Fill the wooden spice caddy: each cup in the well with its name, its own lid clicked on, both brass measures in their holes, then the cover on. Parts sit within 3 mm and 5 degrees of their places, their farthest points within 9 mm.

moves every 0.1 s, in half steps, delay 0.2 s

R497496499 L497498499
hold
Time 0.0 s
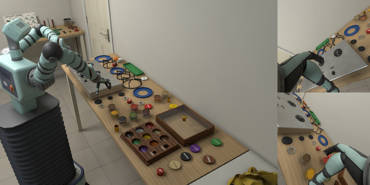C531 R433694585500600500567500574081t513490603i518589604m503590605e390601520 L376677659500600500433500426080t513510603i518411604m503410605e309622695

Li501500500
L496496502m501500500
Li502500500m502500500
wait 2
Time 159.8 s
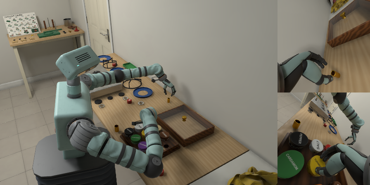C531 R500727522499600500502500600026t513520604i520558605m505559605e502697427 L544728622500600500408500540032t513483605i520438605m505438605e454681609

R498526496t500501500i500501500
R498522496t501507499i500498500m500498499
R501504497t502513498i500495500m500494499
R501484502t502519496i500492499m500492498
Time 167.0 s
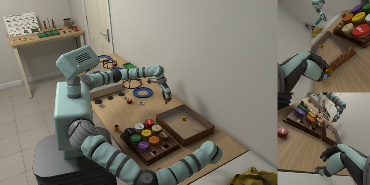C531 R559723451499600501502499600026t513520605i520559605m505559605e496683397 L534718586501600501440500580010t513471604i520449605m506448605e450682613

R498496501499500498500 L470498394498530501500
L471498395500530500500
L472498395500530500500
L472498395498530501500
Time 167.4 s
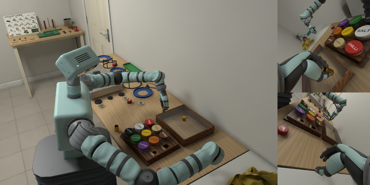C531 R560723450500600500502500600026t513520605i520559605m505559605e496683397 L528718563501600500461500592010t513471604i520449605m506448605e453685609

L471496395498530501500
L471496395500530500500
L471496397500530500500
L471498397498530501500
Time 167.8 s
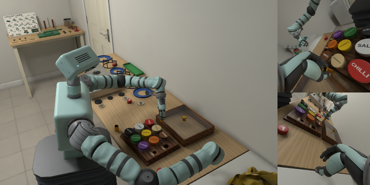C531 R560723450500600500502500600026t513520605i520559605m505559605e496683397 L521719536501600501486500599010t513471604i520449605m506448605e463687599

L471498397498530501500
R496496502 L471496397500530500500
L471498397500530500500
L470502400498526501500
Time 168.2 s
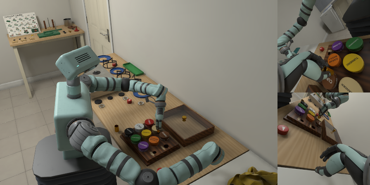C531 R560723450500600500502500600026t513520605i520559605m505559605e496683397 L516719516500600501507499600010t513471604i520449605m506449605e469687589

L472508405497520499500
L480524435499510498500
L486540467
L494532490
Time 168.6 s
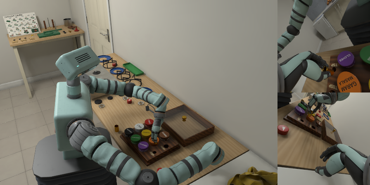C531 R560723450500600500502500600026t513520605i520559605m505559605e496682397 L510720493500600500526500596010t513471604i520449605m506449605e476688572

L497516499
hold
hold
hold
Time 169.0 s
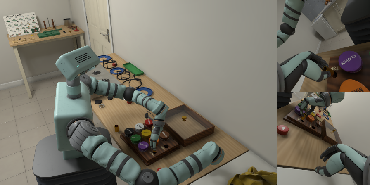C531 R560723450500600500502500600026t513520605i520559605m505559605e496682397 L509727488500600500527499596010t513471604i520449605m506448605e475692568

hold
L497498503
R497496503 L498498505
R496496506 L499498507
hold
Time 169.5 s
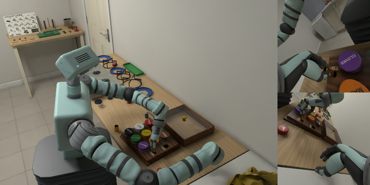C531 R560723450500600500502500600026t513520605i520559605m505559605e496683397 L509727488501600500527499596010t513471604i520449605m506448605e475692568

L496496502
Lt501483494m499509496
hold
L498500501
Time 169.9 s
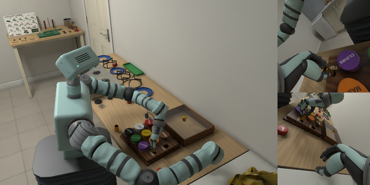C531 R560723450500600500502500600026t513520605i520559605m505559605e496683397 L509728489501600500527499596010t513471604i520449605m506448605e475692569

L499504503
L499506503
L498506501
L498508501
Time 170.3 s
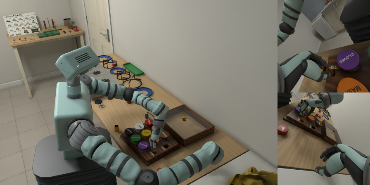C531 R560723450500600500502500600026t513520605i520559605m505559605e496683397 L509729489501600500527499596010t513471604i520449605m505449605e475692568

L496508502
L496508502
L496508502
L496506502
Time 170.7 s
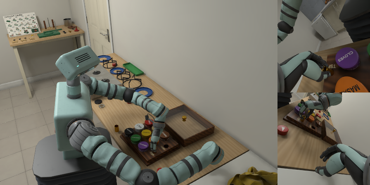C531 R560723450500600500502500600026t513520605i520559605m505559605e496683397 L509731489501600500527499596010t513471604i520449605m505449605e475694568

L498506501
L498508501
L498508501
L496504502
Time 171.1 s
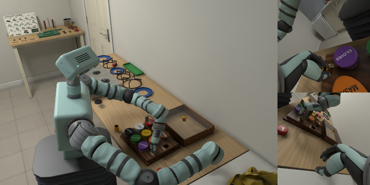C531 R560723450500600500502500600026t513520605i520559605m505559605e496683397 L509733489501600500527500596010t513471604i520449605m505449605e474695568

L496500502
hold
hold
Lt500488496i499506498m500506497
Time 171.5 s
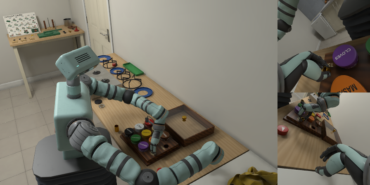C531 R560723450500600500502500600026t513520605i520559605m505559605e496683397 L509734489501600500527499596010t513471604i520449605m505449605e474696568

Lt500496499i500502499m500502499
Lt500501500i500499500m500499500
Lt500501500i500498500m500498500
Lt500501500i500498500m500498500
Lt500502500i500497500m500497500
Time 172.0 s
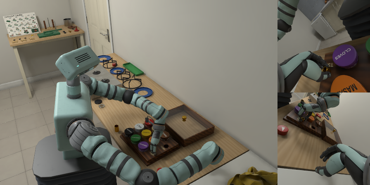C531 R560723450500600500502500600026t513520605i520559605m505559605e496683397 L509734489501600500527499596012t513473605i520449605m505448605e474696568

Lt500507500i500494500m500494500
hold
hold
hold
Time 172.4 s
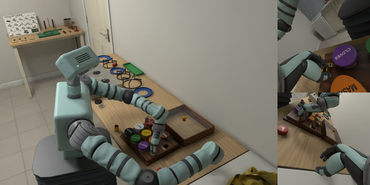C531 R560723450500600500502500600026t513520605i520559605m505559605e496683397 L509735489501600500527499596018t513476605i520445605m505445605e474696568

hold
hold
R493496505
R479496517500498500500
R462496533500496500500t500497500i500502500m500503500 L499492503
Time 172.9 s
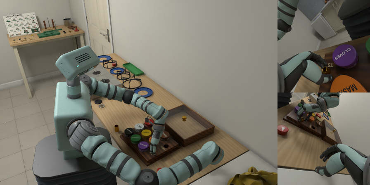C531 R560723450500600500502500600026t513520605i520559605m505559605e496683397 L509735489501600500527499596027t513480605i520441605m505441605e474696568

R442496549500496500500t500493500i500507500m500507500 L497472503500494500500
R426496562500494500500 L498452512500488500500
R418496570500494500500 L500446543500484500500
R417498572500494500500 L502452575498482501500
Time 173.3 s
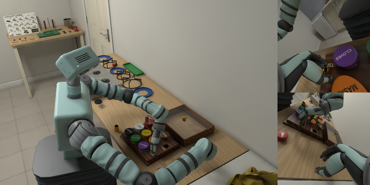C531 R553723457500600500500500600031t513518605i520561605m505561605e494683395 L509732489500600500525499597027t513480605i520441605m505441605e474695568

R418498574501494502500 L504470595498482501500
R417498572501494502500 L506488605500480500500
R417496572500494500500 L508496609500480500500
R417496572501494502500 L507500607500482500500
